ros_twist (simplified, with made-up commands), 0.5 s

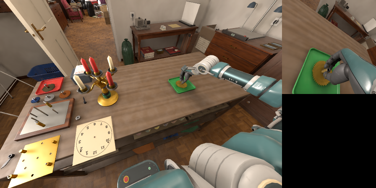R 500 -487 894, 0 1 -100, 97 -25 0, 8, tips 15 33 124, 24 55 125, 6 58 125, -10 40 60, -21 40 55. Base. Head -20 50. Camera 125 -32 1354, 60 -22 -77, -34 -94 0

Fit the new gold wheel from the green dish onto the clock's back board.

twist: {linear: {x: 0.000, y: 0.001, z: 0.048}, angular: {x: 0.00, y: 0.00, z: 0.00}}
gripper: {position: 0.000}
thumb: {thumb_x: -0.001, thumb_y: 0.005, thumb_z: -0.002}
index: {index_x: 0.000, index_y: 0.000, index_z: 0.000}
middle: {middle_x: -0.002, middle_y: -0.003, middle_z: -0.001}
ring: {ring_x: 0.000, ring_y: 0.003, ring_z: -0.004}
little: {little_x: -0.002, little_y: 0.003, little_z: -0.006}
cmd_vel: {linear: {x: 0.000, y: 0.000}, angular: {z: 0.000}}
head: {pan: 0.00, tilt: 0.00}
